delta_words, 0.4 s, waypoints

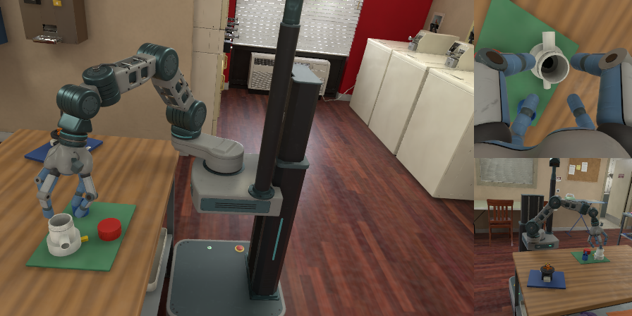R -373 547 655, -14 95 -29, -96 -7 26, 72, tips 0 -45 157, 45 0 157, 0 46 157, -46 0 157. Base. Camera 671, 5 49 87, 99 -11 0

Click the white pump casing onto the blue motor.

R left 4 down 37 near 18 tipaway 16 tipright 8 close 1t500500500i500500500m500500500r500500500 B500500500
